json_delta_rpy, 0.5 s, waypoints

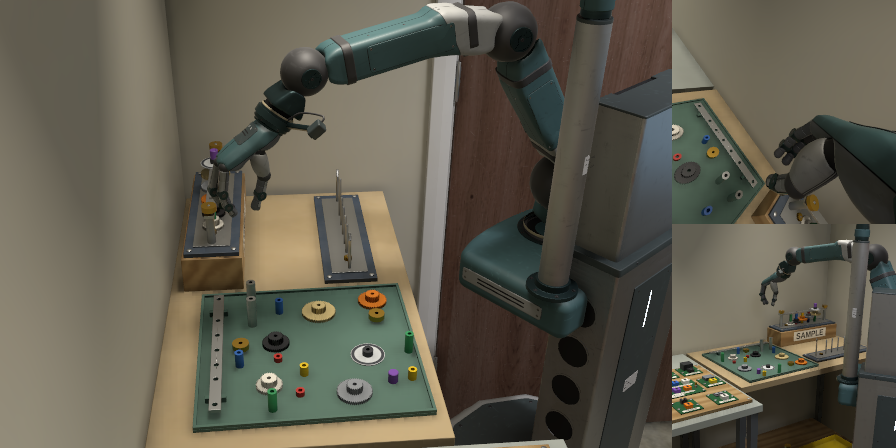R 276 583 1022, 0 0 -100, 37 93 0, 24, tips 15 28 125, 24 66 125, 6 66 125. Base. Camera -689 1231 1641, 65 -57 -49, -66 -75 0

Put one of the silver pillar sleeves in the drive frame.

{"arm": {"position": {"x": 7.4, "y": -9.9, "z": -131.6}, "rotation": {"roll": 0.0, "pitch": -0.1, "yaw": -0.8}, "index": {"index_x": -0.8, "index_y": 0.0, "index_z": 0.1}, "middle": {"middle_x": 0.0, "middle_y": -0.1, "middle_z": 0.0}}}
